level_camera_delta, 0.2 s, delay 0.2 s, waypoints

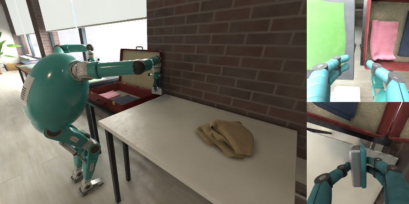R 28 377 1206, 0 100 0, 39 0 92, 29, tips 0 -22 146, 12 24 147, -12 24 147. L -616 297 1542, 0 100 0, 73 0 -69, 39, tips 0 28 146, 12 -27 147, -12 -27 147. Base. Camera 552, 0 38 92, 100 0 0

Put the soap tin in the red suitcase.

R430480530502510499485t500508498i500494499m500494499 L500500500t500500500i500500500m500499500 B500500500
